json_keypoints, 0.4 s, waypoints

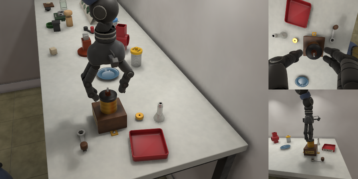R 683 -482 137, -1 0 -100, -98 22 0, 67, tips 0 -45 177, 15 44 178, -15 44 178. Base. Camera 409 -1071 618, 43 68 -59, 85 -53 2
{"arm": {"points": [684.1, -481.1, 256.9, 725.8, -491.2, 136.7, 641.0, -472.1, 137.1], "thumb": [0.0, -45.5, 176.5], "index": [15.2, 44.1, 178.2], "middle": [-15.2, 43.9, 177.6]}, "base": [0.0, 0.0, 0.000]}

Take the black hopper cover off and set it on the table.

{"arm": {"points": [682.6, -479.5, 246.9, 724.3, -490.2, 126.7, 639.1, -471.0, 127.2], "thumb": [0.0, -45.7, 176.6], "index": [15.2, 43.2, 178.1], "middle": [-15.2, 43.4, 177.6]}, "base": [0.6, 0.2, 0.000]}
